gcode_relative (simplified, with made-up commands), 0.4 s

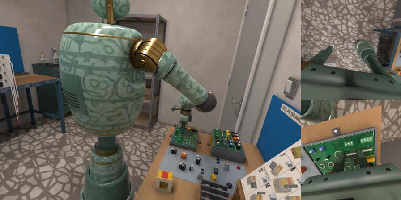R 433 -234 42, 0 0 -100, 94 35 0, 37. L 365 436 439, 0 -1 -100, 0 -100 1, 110. Base. Camera -448 -634 554, 74 59 -32, 64 -77 7

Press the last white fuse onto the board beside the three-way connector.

T1 G91 G1 X0.1 Y0.4 Z9.8
